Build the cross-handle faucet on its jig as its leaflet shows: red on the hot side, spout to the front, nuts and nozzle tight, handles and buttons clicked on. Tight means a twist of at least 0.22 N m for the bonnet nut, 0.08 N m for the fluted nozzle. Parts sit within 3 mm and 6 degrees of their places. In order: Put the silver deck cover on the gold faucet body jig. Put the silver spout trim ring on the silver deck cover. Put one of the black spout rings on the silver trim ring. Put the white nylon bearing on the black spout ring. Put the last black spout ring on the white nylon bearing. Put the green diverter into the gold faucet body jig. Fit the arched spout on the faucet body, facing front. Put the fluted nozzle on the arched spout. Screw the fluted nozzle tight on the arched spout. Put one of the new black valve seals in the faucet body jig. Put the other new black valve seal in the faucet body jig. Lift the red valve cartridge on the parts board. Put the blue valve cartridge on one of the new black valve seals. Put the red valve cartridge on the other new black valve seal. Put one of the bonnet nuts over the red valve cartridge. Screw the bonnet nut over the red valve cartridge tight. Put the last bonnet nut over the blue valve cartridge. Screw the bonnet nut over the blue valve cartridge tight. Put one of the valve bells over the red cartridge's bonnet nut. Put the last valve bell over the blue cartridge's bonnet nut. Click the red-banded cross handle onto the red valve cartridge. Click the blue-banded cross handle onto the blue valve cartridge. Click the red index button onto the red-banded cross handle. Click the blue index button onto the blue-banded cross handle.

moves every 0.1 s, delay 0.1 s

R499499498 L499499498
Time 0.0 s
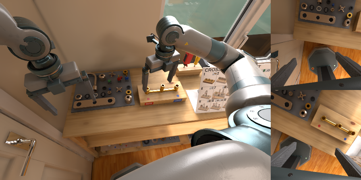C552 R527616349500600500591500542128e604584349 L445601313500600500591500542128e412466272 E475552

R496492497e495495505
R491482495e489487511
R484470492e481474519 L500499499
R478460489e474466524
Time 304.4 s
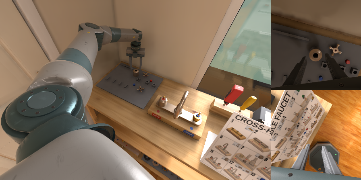C548 R622601250500600500478500402040e647535168 L502657449501600500599499485061e452562385 E547548

hold
hold
hold
hold
L500510498500499500500
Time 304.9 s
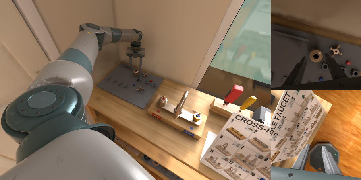C548 R622601250500600500478500402040e647535168 L502657450500600501599500485061e453562385 E547548

L500520498499499500500
L500528498
L501528499
L500522499
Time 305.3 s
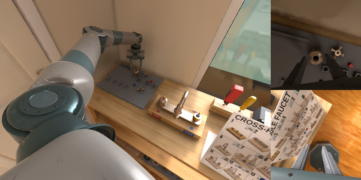C548 R622601250500600500478500402040e647535168 L503663450500600500599499486061e455565385 E547548

L499514499
hold
L500501498
hold
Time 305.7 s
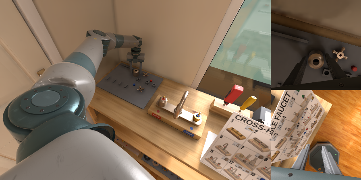C548 R622601250500600500478500402040e647535168 L502668450500600500599499486061e457568384 E547548

L500499498500500501492
hold
hold
hold
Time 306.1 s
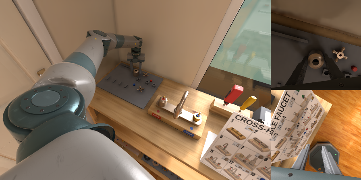C548 R622601250500600500478500402040e647535168 L503669450500600500599500486053e458569384 E547548

hold
L499498499501500500487
hold
hold
hold
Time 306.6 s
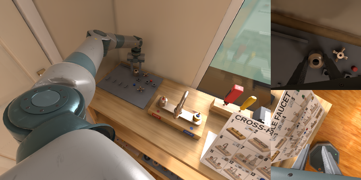C548 R622601250500600500478500402040e647535168 L503669450500600500599500486049e458568384 E547548

L500489498
L500473498
L500466498
L500472499
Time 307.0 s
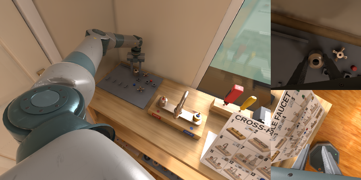C548 R622601250500600500478500402040e647535168 L502668450500600500599501486049e456567384 E547548

hold
L500494499
hold
hold
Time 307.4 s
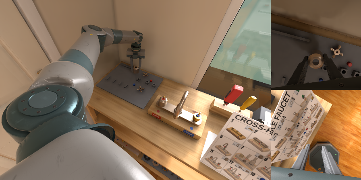C548 R622601250500600500478500402040e647535168 L502660450500600500599500486049e454564385 E547548

hold
hold
L509494486
L520489473
L532484458
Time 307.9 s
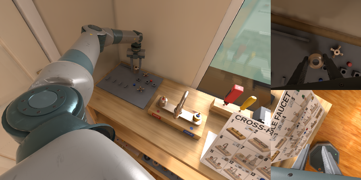C548 R622601250500600500478500402040e647535168 L503660449500600500599500486049e454563385 E547548

L539481449499500499500e494485501
L543479443e498484501
L545479441
L545479440
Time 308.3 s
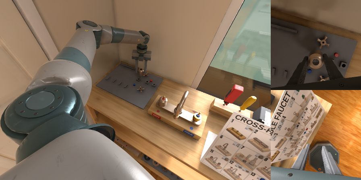C548 R622601250500600500478500402040e647535168 L514655436500600501599500486049e450558385 E547548

L545479440
L545479440
L545479440
L545479441e526490502
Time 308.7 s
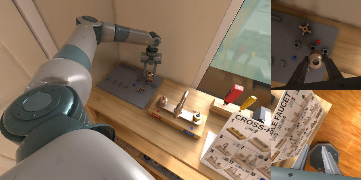C548 R622601250500600500478500402040e647535168 L528649417500600500599500486049e452555386 E547548

L545479441e530488502
L545479441
L544480441
L544479441
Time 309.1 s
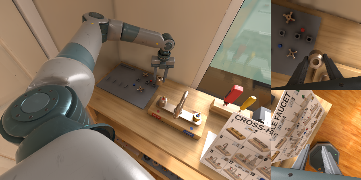C548 R622601250500600500478500402040e647535168 L542643399500600500599500486049e460551386 E547548

L545480441
L546481441
L547484442e551493494
L552487446e557494491
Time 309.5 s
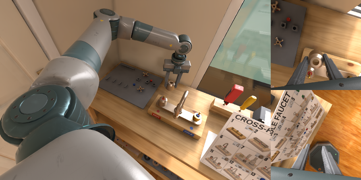C548 R622600250500600500478500402040e647535168 L554637383500600500599500486049e473549386 E547548

L556490451e563494487
L558492452
L555493450
L543493443
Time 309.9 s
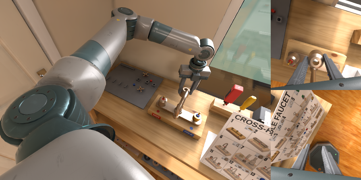C548 R622601250500600500478500402040e647535168 L573633365500600500599500486049e491547382 E547548

L529495437
L515504438
L506515447
L502526465
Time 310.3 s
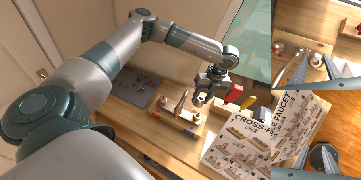C548 R622600250500600500478500402040e647535168 L583632349500600500599500486049e506547377 E547548

L500531482
L499524494
hold
L498505499
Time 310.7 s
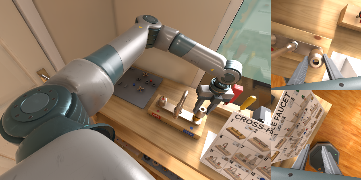C548 R622600250500600500478501402040e647535168 L585640338500600500599500486049e511552375 E547548

hold
hold
hold
hold
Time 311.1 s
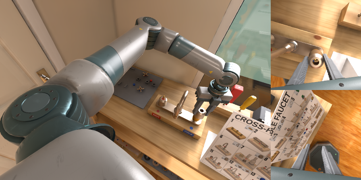C548 R622600250500600500478501402040e647535168 L585642338500600500599500486049e511553375 E547548

hold
L498498500
L498498501
hold
L498499501
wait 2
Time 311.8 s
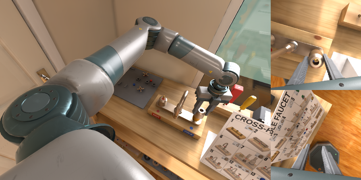C548 R622600250500600500478500402040e647535168 L584642338500600500599500486049e510553375 E547548

L499501500
L499503500
L499507500
L498511500e504504498
L498517500e505509497
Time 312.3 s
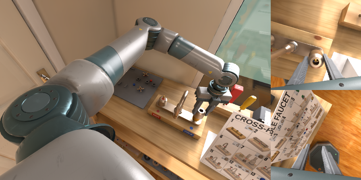C548 R622600250500600500478500402040e647535168 L585643338500600500599500486049e510553375 E547548

L499522500
L499523500
L499522500
L499516500
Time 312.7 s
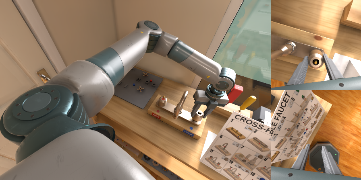C548 R622601250500600500478500402040e647535168 L584650338500600500599500486049e511557374 E547548

L498510500
hold
hold
hold
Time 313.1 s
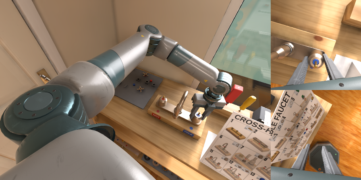C548 R622601250500600500478500402040e647535168 L585654338500600500599500486049e511559374 E547548

hold
L499501500500500500514
L499501500501500500511
hold
